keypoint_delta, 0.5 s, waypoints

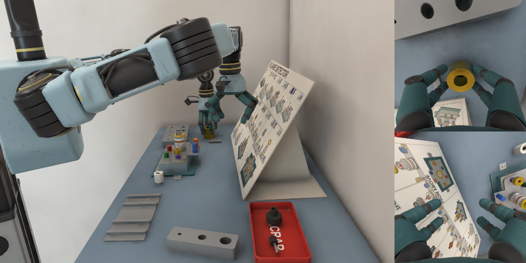R 80 255 863, 0 100 0, -91 0 41, 61, tips 19 -38 120, 19 38 120, -19 38 120, -19 -39 120. L 18 385 1207, 0 100 0, 26 -1 97, 44, tips 19 30 131, 19 -30 131, -19 -30 131, -19 30 131. Base. Camera 423, -2 31 95, 100 8 0

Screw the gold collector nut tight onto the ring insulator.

R500501500504499498496499502t500500500i500500500m500500500r500500500 L500500500497500488503500512t500493500i500507500m500507500r500493500 B500500500
